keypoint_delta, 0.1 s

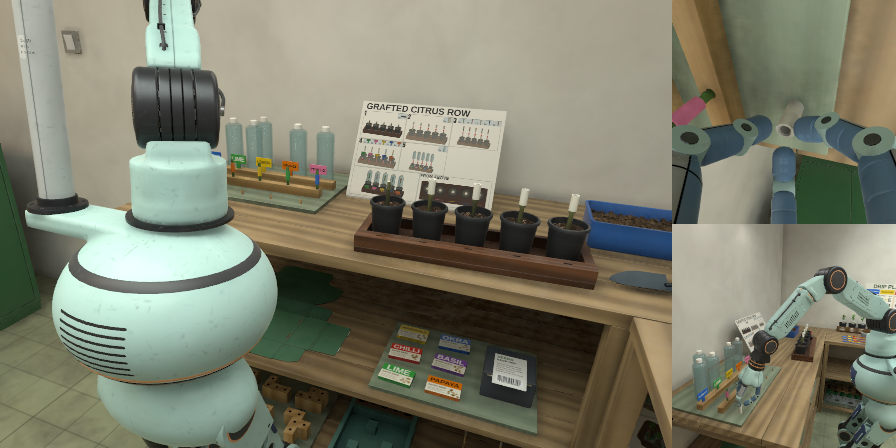R -442 414 1372, -4 94 35, -80 17 -57, 18, tips 0 -19 145, 15 8 145, -14 8 144. Base. Camera 474, 1 39 92, 100 -2 0

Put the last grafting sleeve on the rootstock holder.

R500513502503499503495501498t500497501i503502502m496502502 B500500500
